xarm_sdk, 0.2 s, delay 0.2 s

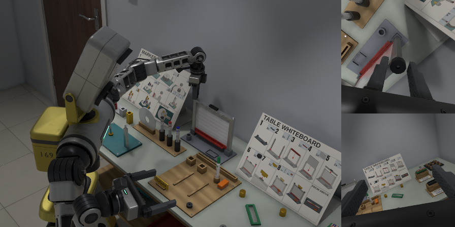R 345 -298 480, 81 58 -7, 57 -82 -10, 110. L 374 631 226, 0 0 -100, 17 98 0, 33. Base. Camera 468 -1180 1310, -10 83 -55, 99 13 2
right.set_servo_cartesian([344.7, -298.1, 479.9, -126.9, -83.2, -18.0])
right.set_gripper_position(850)
left.set_servo_cartesian([373.6, 630.7, 225.8, 179.8, 0.1, 170.0])
left.set_gripper_position(256)
base.move(0.0, 0.0, 0.0)

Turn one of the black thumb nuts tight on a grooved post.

left.set_servo_cartesian([373.7, 630.7, 225.5, 179.8, 0.1, 170.0])
left.set_gripper_position(171)
base.move(-0.1, -0.1, 0.0)
